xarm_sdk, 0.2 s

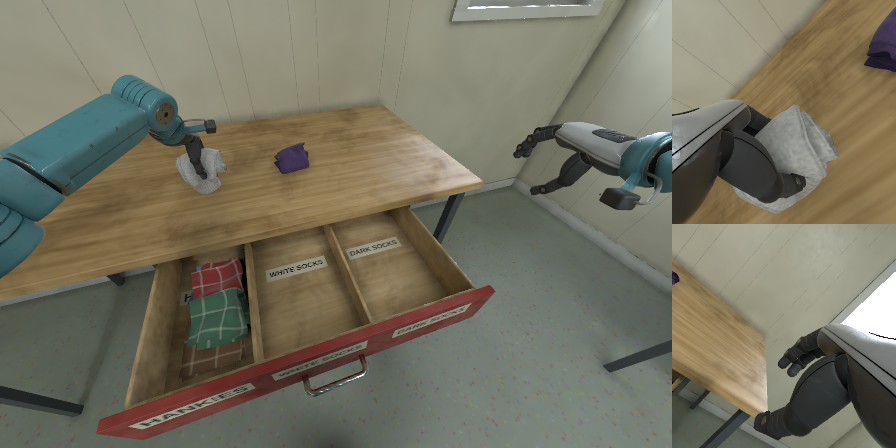R 596 -360 982, 49 8 -87, 85 15 50, 59, tips 15 10 124, 21 84 125, 4 84 125. L 747 340 887, 0 -1 -100, -94 -34 0, 25, tips 15 -28 124, 21 -67 125, 5 -68 125. Base. Head 0 45. Camera 211 0 1227, 71 0 -71, 0 -100 0
right.set_servo_cartesian([595.6, -360.0, 982.4, 149.9, 0.2, 99.8])
right.set_gripper_position(527)
right.move_thumb(14.8, 9.6, 124.3)
right.move_index(21.3, 84.3, 125.4)
right.move_middle(3.9, 83.9, 125.0)
left.set_servo_cartesian([747.4, 339.9, 887.3, -179.9, -0.4, -70.0])
left.set_gripper_position(221)
left.move_thumb(15.4, -27.6, 123.9)
left.move_index(20.8, -67.0, 125.4)
left.move_middle(4.5, -68.2, 124.9)
base.move(0.0, 0.0, 0.0)
head.move(-0.1, 44.9)

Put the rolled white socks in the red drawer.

right.set_servo_cartesian([595.6, -360.0, 982.2, 149.9, 0.2, 99.8])
right.set_gripper_position(531)
right.move_thumb(14.9, 9.4, 124.3)
right.move_index(21.3, 84.5, 125.4)
right.move_middle(4.0, 84.9, 125.0)
left.set_servo_cartesian([735.9, 328.1, 902.5, -180.1, -0.4, -70.0])
left.set_gripper_position(214)
left.move_thumb(15.7, -28.9, 123.5)
left.move_index(20.8, -66.4, 125.4)
left.move_middle(4.5, -68.0, 124.9)
base.move(0.0, -0.1, 0.0)
